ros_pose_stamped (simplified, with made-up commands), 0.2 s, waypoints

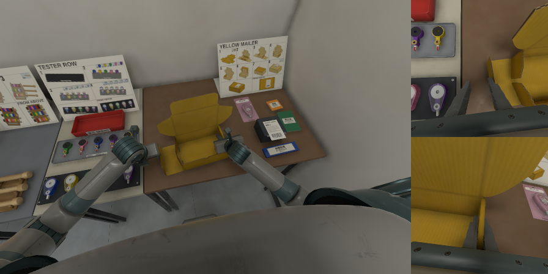R 564 -185 21, 77 7 -64, 10 -100 0, 9. L 484 159 68, 34 -3 -94, 10 -99 7, 45. Base. Head -12 58. Camera 115 -14 763, 52 -11 -85, -21 -98 0
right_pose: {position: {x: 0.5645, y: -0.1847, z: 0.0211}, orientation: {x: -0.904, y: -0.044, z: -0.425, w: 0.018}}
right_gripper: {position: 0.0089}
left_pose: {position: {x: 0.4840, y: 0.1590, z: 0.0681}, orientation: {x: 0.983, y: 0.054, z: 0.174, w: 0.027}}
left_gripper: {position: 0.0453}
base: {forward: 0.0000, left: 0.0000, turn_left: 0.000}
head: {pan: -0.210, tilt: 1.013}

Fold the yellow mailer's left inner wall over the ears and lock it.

right_pose: {position: {x: 0.5676, y: -0.1853, z: 0.0014}, orientation: {x: -0.887, y: -0.026, z: -0.461, w: 0.013}}
right_gripper: {position: 0.0043}
left_pose: {position: {x: 0.5035, y: 0.1548, z: 0.0261}, orientation: {x: 0.978, y: 0.064, z: 0.179, w: 0.083}}
left_gripper: {position: 0.0455}
base: {forward: -0.0004, left: 0.0000, turn_left: 0.000}
